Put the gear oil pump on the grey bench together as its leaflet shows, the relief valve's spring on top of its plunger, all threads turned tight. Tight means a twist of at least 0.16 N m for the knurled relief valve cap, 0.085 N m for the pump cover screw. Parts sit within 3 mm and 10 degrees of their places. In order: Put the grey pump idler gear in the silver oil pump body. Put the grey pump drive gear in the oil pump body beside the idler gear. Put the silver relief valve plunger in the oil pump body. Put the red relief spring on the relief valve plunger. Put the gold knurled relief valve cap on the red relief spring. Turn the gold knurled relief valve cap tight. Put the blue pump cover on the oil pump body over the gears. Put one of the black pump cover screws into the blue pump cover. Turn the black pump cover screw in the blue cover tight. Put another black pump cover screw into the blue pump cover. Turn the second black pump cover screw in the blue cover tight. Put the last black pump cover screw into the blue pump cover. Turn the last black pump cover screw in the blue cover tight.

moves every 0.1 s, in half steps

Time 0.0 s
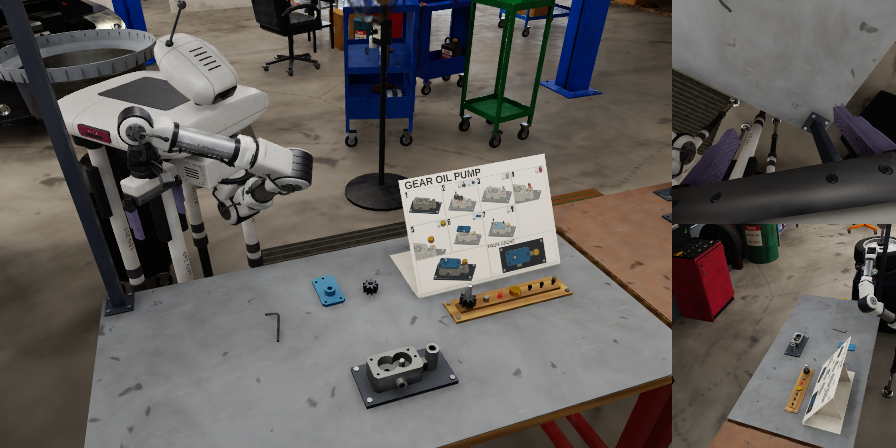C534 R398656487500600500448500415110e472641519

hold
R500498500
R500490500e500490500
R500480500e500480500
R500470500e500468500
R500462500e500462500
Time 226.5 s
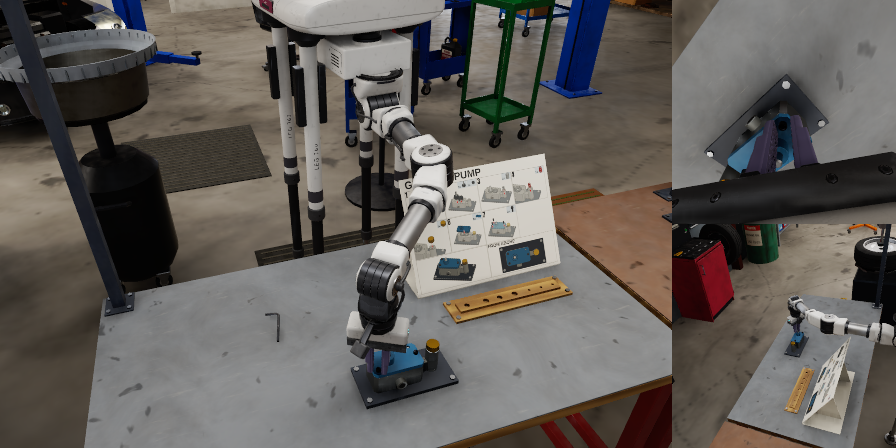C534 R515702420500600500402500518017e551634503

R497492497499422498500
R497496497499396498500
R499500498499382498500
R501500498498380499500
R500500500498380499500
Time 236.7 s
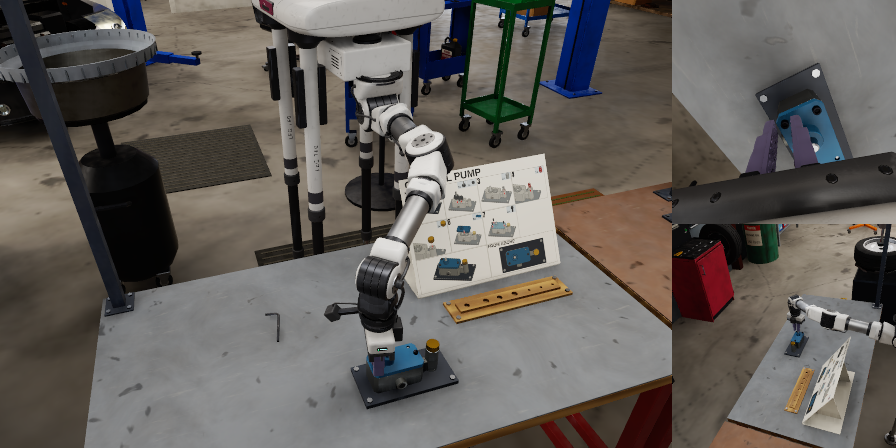C534 R515701420500600500486500599017e549627502

R501510502500454500500
R502504501500480500500
hold
hold
hold
R498500501500500500483
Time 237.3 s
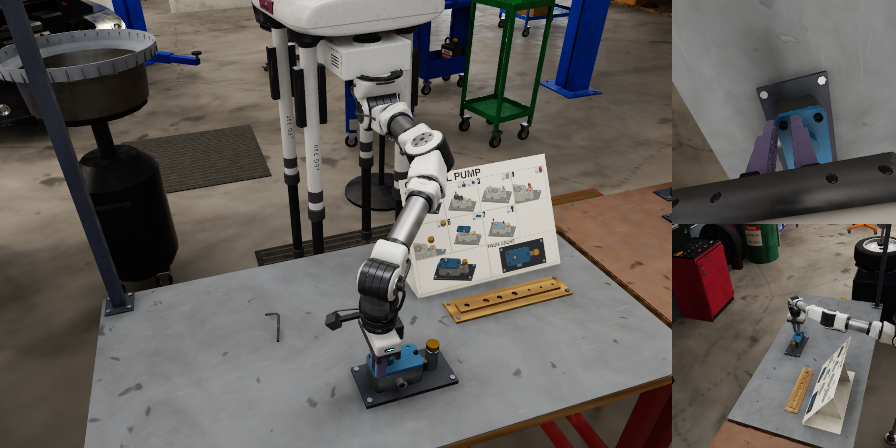C534 R515702420500600500472500596017e549626502

hold
hold
hold
R501500502
hold
R501500502500512500500
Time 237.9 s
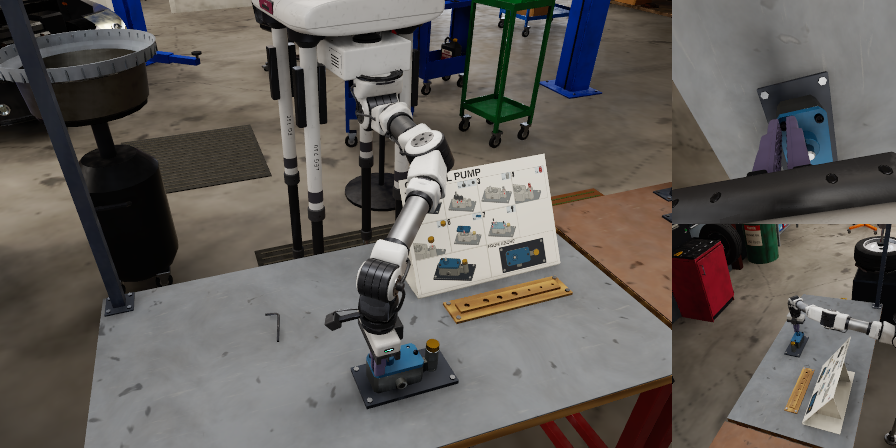C534 R515702420500600500472500596008e549626502

R501500502500554500500
R501500502502596501500
R501500502502620501500
R500500500502626501500
R500500500501628502500
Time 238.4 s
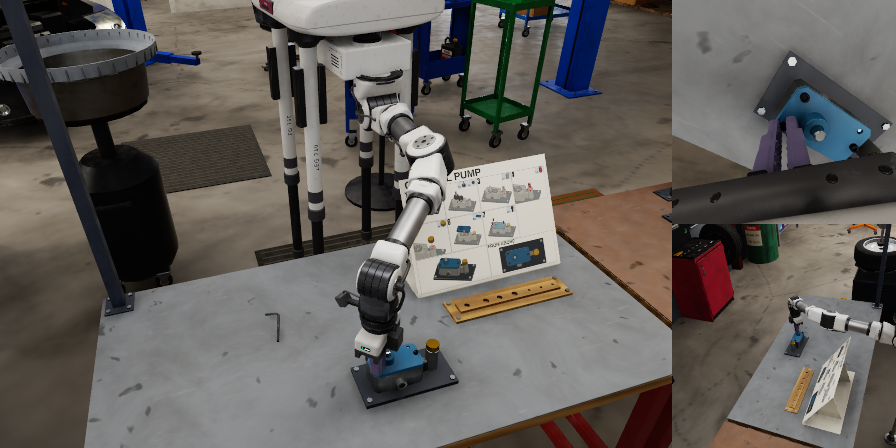C534 R515703420500600501555499583008e549628502

R500500500501626502500
R500500500501626502500
R500500500501626502500
R499500498501626502500
R499500498501626502500
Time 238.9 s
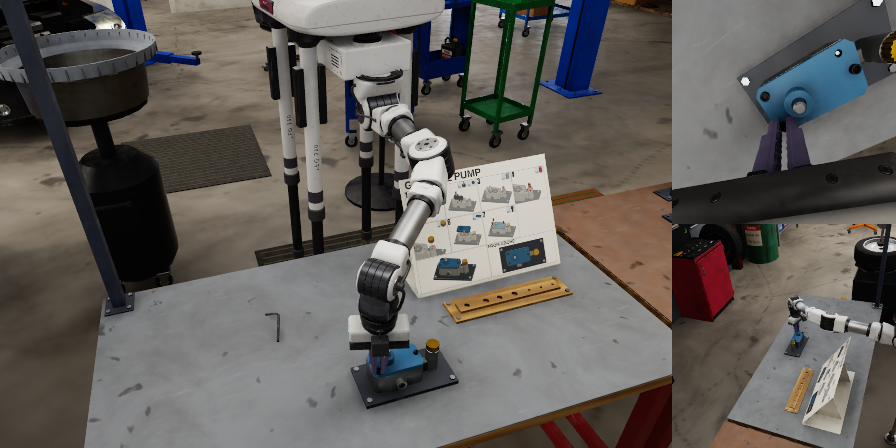C534 R516703421500600500600500490008e550630503

R498500499501626502500
R498500499501626502500
R498500499501626502500
R498500499501626504500
R498500499501628504500
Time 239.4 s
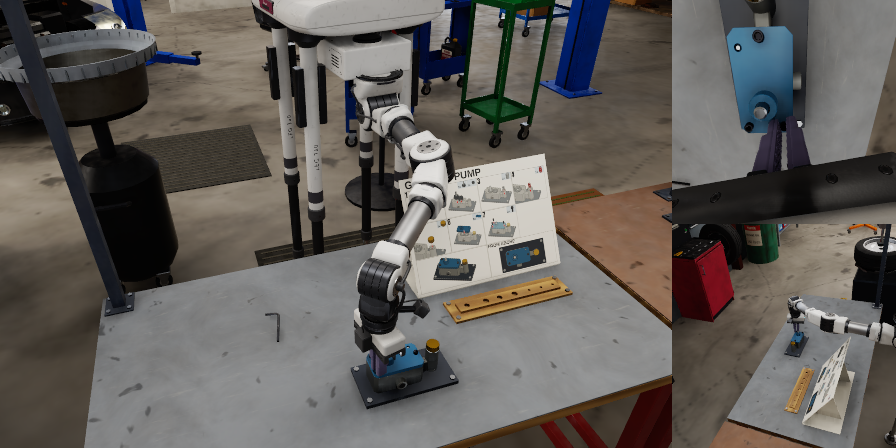C534 R516703420500600500538500407008e551631503

R496500501501622502500
R496500501501604502500
R496500501502586501500
R496500501502576501500
R496500501502572501500
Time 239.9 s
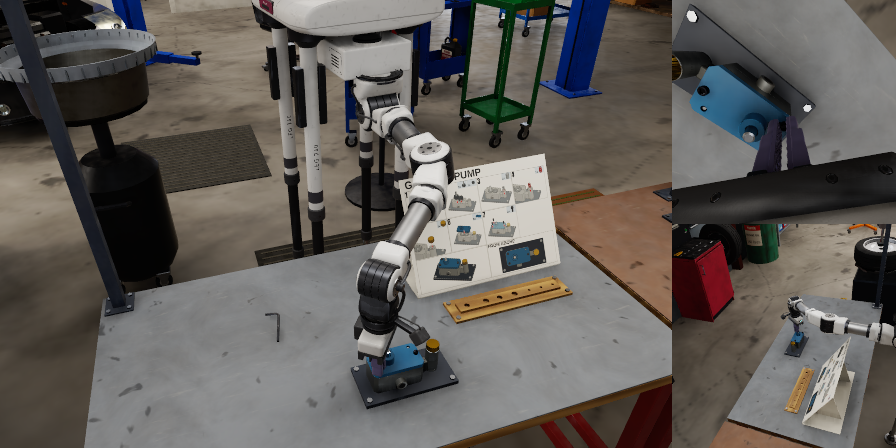C534 R516703420501600500458500409008e551632503

R496500501501572502500
R496500501501572502500
R496500501501574502500
R500500500500500500500
hold
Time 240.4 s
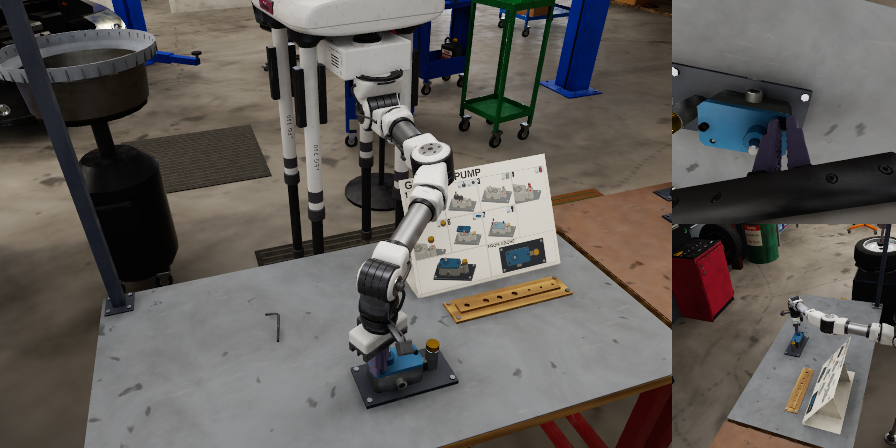C534 R516703420500600500431500428008e551633503

hold
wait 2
R500500500500502500500
R500500500500512500500
R500500500500522500500
R500500500500530500500
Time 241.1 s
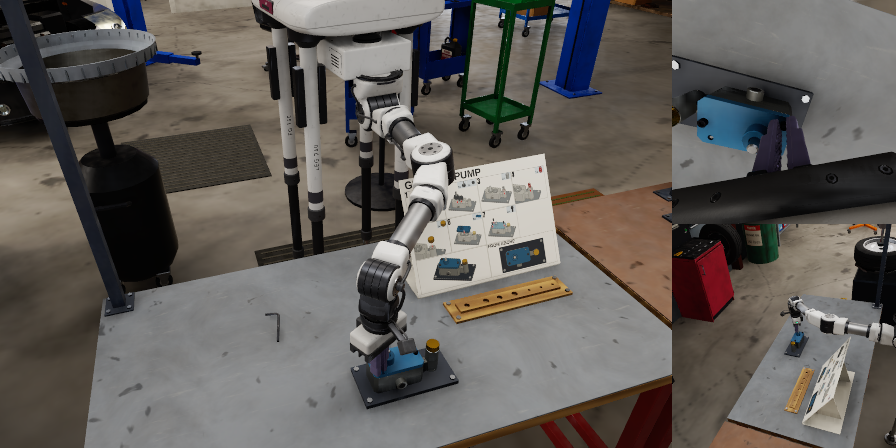C534 R516703420500600499428500431008e551633503

R500500500500530500500
R500500500500520500500
hold
hold
R500500500502502499510
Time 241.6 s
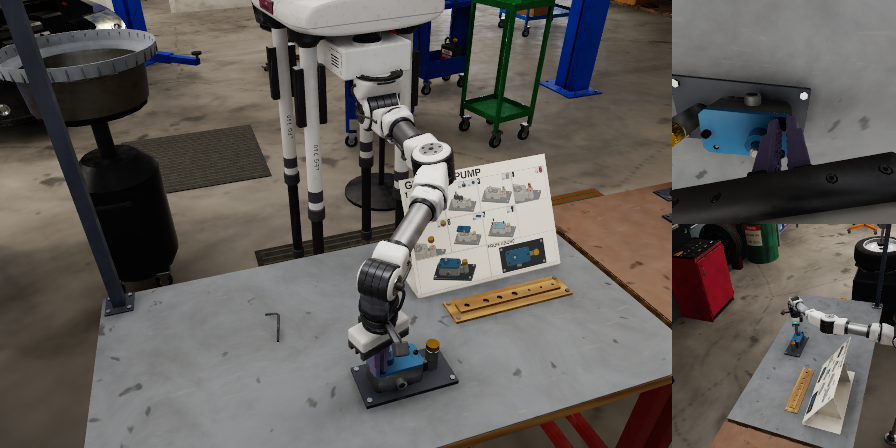C534 R516703420500600499419500441008e552633503

R500500500502502499509
hold
hold
hold
hold
R500496500
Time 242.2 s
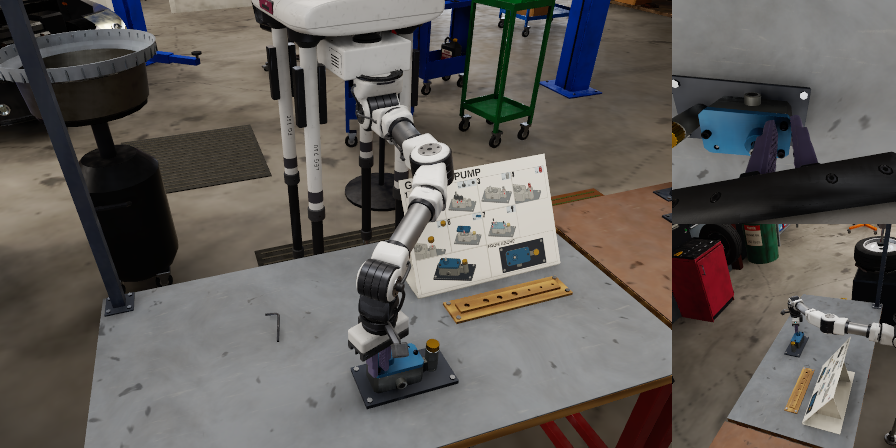C534 R516703420501600500418500442017e551633503

R500482500
R500464500
R501444502
R500432506
R500424516
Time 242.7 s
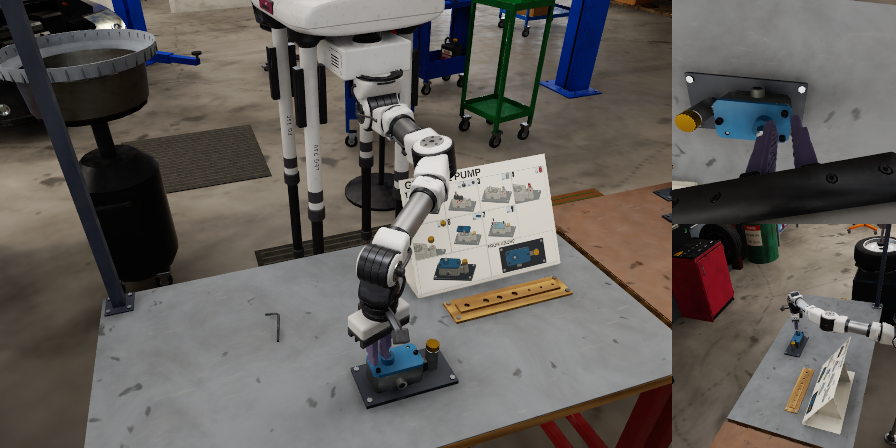C534 R516693421501600500418500442017e552628503

R502422529
R505430540
R502444545
R503460543
R501472535
